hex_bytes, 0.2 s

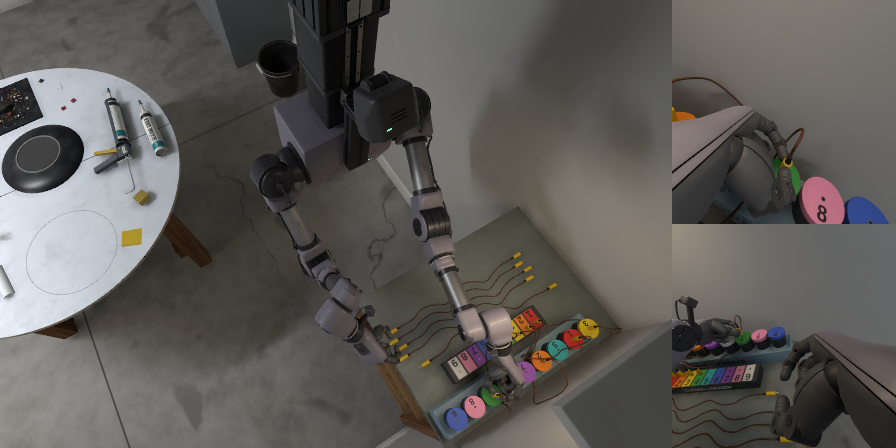R 153 1161 132, 65 70 28, 28 13 -95, 9, tips 15 30 108, 22 63 109, 5 44 74, -11 40 66, -27 37 59. L 434 1230 -5, -37 67 -65, -91 -10 41, 0, tips 16 -36 109, 22 -57 110, 5 -45 63, -12 -43 56, -28 -40 51. Base. Camera 1367, -1 92 38, 100 1 0

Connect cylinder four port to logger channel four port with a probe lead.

800800800800800800EAB8008008008008008008008008008008008008008008007F0801807800800800FFF8008008008008147EA800800800800800800800800800800800800
